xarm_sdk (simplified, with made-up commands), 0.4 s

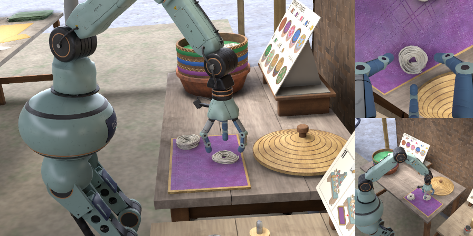R 451 -279 56, 0 0 -100, 91 41 0, 89, tips 0 -52 146, 45 26 147, -46 26 146. Base. Camera 387 -1579 690, -5 92 -38, 100 2 -8
arm.set_servo_cartesian([450.8, -279.0, 55.5, -180.0, 0.1, 114.3])
arm.set_gripper_position(531)
arm.move_thumb(0.0, -52.2, 146.4)
arm.move_index(45.5, 25.8, 146.6)
arm.move_middle(-45.6, 26.2, 146.5)
base.move(0.0, 0.0, 0.0)

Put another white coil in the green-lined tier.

arm.set_servo_cartesian([450.6, -278.8, 43.6, -180.0, 0.1, 114.3])
arm.set_gripper_position(532)
arm.move_thumb(0.0, -52.1, 146.4)
arm.move_index(45.7, 26.1, 146.6)
arm.move_middle(-45.9, 26.5, 146.5)
